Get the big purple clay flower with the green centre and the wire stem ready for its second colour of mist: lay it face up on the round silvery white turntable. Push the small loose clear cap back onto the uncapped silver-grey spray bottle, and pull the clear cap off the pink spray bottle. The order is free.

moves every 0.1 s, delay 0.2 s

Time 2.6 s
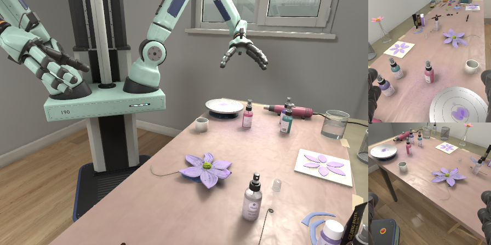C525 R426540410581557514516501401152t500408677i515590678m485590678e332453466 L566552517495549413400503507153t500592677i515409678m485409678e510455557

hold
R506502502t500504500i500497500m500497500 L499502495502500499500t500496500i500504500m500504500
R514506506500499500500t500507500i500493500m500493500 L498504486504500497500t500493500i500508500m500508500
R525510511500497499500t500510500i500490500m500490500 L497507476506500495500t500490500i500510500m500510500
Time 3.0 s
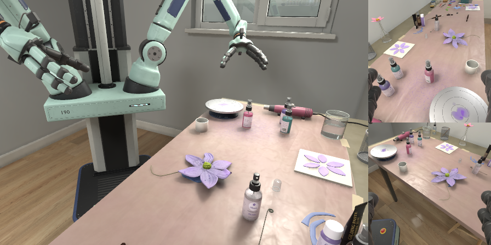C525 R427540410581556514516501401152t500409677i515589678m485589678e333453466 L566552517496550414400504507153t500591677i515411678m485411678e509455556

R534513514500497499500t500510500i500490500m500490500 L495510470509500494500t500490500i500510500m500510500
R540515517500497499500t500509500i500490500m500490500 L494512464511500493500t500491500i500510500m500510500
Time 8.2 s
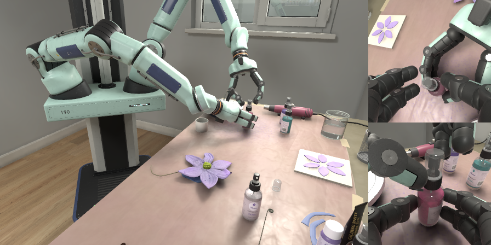C525 R565599474577544546552500414031t500473676i515526677m485526678e436521451 L565579475513579441405527514033t500528676i515473678m485473678e510454548

L500500497t500496500i500504500m500504500
Li500504500m500504500
Lt500496500i500504500m500504500
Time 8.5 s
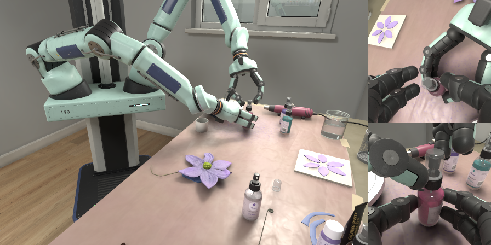C525 R565599474577544546552500414031t500473676i515526678m485526678e436521451 L565579475513579441405527514029t500526676i515475678m485475678e510454548

Lt500496500i500504500m500504500
Lt500496500i500504500m500504500
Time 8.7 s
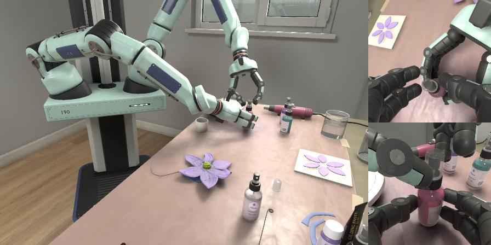C525 R565599474577544546552500414031t500473676i515526678m485526678e436521451 L565579474513579441405527514024t500524676i515477678m485477678e510455548

Lt500496500i500504500m500504500
Lt500496500i500504500m500504500
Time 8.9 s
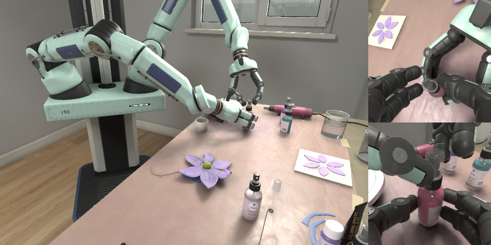C525 R565599474577544546552500414031t500473676i515526678m485526678e436521451 L565579474513579441405527514020t500522676i515479678m485479678e510455548

Lt500496500i500504500m500504500
Lt500496500i500504500m500499500
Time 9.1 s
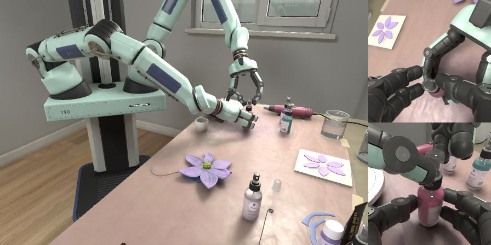C525 R565599474577544546552500414031t500473676i515526678m485526678e436521451 L565579474513579441405527514016t500520676i515481678m485481678e510455548

Lt500501500i500504500m500499500
Li500504500
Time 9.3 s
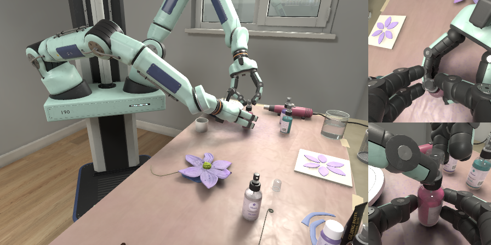C525 R565599474577544546552500414031t500473676i515526678m485526678e436521451 L565579474513579441405527514013t500518677i515484678m485481678e510454548

Li500504500
Li500504500
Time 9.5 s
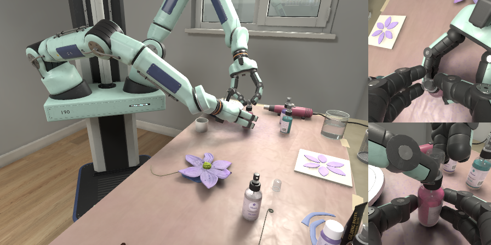C525 R565599474577544546552500414031t500473676i515526678m485526678e436521451 L565579474513579441405527514013t500519676i515487678m485480678e510454548

Li500505500
Li500501500m500501500
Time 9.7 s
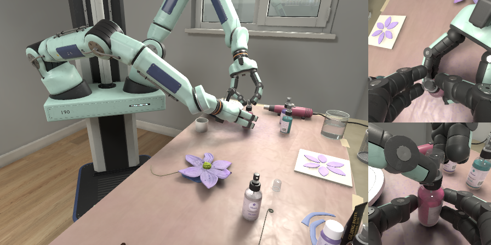C525 R565599474577544546552500414031t500473676i515526678m485526678e436521451 L565579474513579441405527514013t500519676i515488678m485480678e510454548

Lt500493498i500504498m500506498
Lt500499500i500501500m500502500
